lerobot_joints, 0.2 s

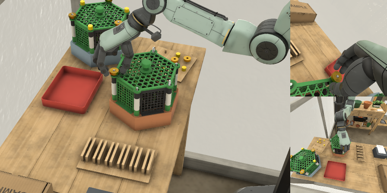R joints 60 21 81 21 -69 -34, 459 -496 188, 2 -2 -100, 88 -47 2, 34, tips 19 30 148, 30 83 150, 8 83 150, -13 48 80. Torso joints 834. Camera 1018 432 1038, -44 -60 -67, -82 57 3
{"j1.pos": 60.4, "j2.pos": 20.5, "j3.pos": 81.4, "j4.pos": 20.6, "j5.pos": -69.4, "j6.pos": -34.1, "grip.pos": 30, "thumb_x.pos": 19.3, "thumb_y.pos": 29.6, "thumb_z.pos": 148.4, "index_x.pos": 30.2, "index_y.pos": 82.5, "index_z.pos": 149.8, "middle_x.pos": 8.0, "middle_y.pos": 83.0, "middle_z.pos": 150.1, "ring_x.pos": -13.5, "ring_y.pos": 48.2, "ring_z.pos": 79.8, "t1.pos": 833.8}

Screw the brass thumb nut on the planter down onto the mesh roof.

{"j1.pos": 62.9, "j2.pos": 25.1, "j3.pos": 74.3, "j4.pos": 29.6, "j5.pos": -75.5, "j6.pos": -52.5, "grip.pos": 30, "thumb_x.pos": 19.6, "thumb_y.pos": 29.8, "thumb_z.pos": 148.4, "index_x.pos": 30.3, "index_y.pos": 82.2, "index_z.pos": 149.7, "middle_x.pos": 8.0, "middle_y.pos": 83.4, "middle_z.pos": 150.0, "ring_x.pos": -13.5, "ring_y.pos": 48.3, "ring_z.pos": 79.3, "t1.pos": 833.8}
